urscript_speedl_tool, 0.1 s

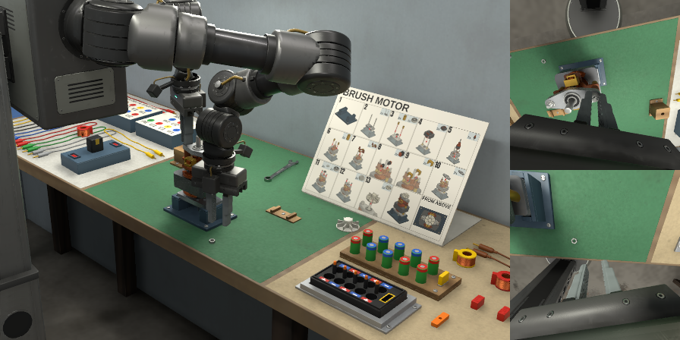R -69 705 1365, 0 100 0, 89 0 -45, 25. L -157 607 1594, -1 100 0, -39 0 92, 12. Base. Camera 1678, 0 40 92, 100 -1 0

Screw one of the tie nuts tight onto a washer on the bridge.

speedl(in_tool([0.000, 0.000, 0.000, 0.00, 0.00, 0.00]), a=5) # right
rq_move(197) # right
speedl(in_tool([0.000, 0.000, 0.000, 0.00, 0.00, 0.00]), a=5) # left
rq_move(236) # left
set_base([0.000, 0.000, 0.00])
